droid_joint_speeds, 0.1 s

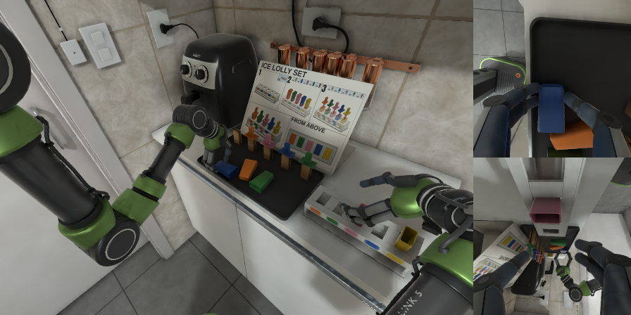R joints -1 16 99 -132 71 5, 596 -29 1058, -9 73 -68, -96 -24 -13, 70, tips 0 -44 145, 12 43 146, -12 43 146. L joints 26 -5 120 10 -76 166, 448 383 948, 0 1 -100, 98 19 0, 34, tips 0 25 145, 12 -27 147, -12 -26 147. Torso joints 698. Base. Camera 218 -169 1489, 36 66 -66, 83 -54 -9

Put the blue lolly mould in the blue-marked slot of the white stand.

[-0.32, -0.64, 0.32, 0.77, -1.05, -0.46, 0.44, 0.000, 0.000, 0.000, 0.000, 0.000, 0.000, 0.000, 0.000, 0.000, 0.00, 0.10, 0.20, -0.01, -0.30, 0.05, 0.85, 0.000, 0.000, 0.000, 0.000, 0.000, 0.000, 0.000, 0.000, 0.000, 0.001, 0.000, 0.000, 0.00]
